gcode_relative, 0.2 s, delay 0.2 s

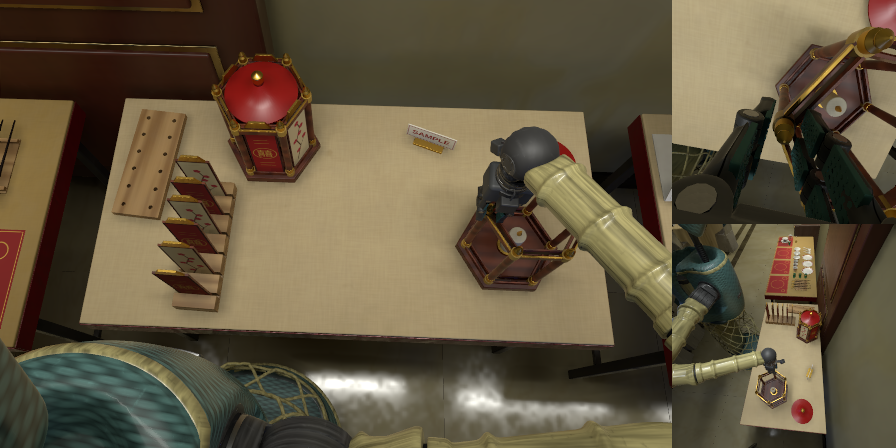R 599 -472 264, 1 0 -100, 6 -100 0, 28. Base. Camera 156 -255 1252, 33 8 -94, 19 -98 -1

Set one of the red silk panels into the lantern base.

G91 G1 X-0.3 Y1.5 Z15.3 A0.0 B0.0 C0.3 S28.1
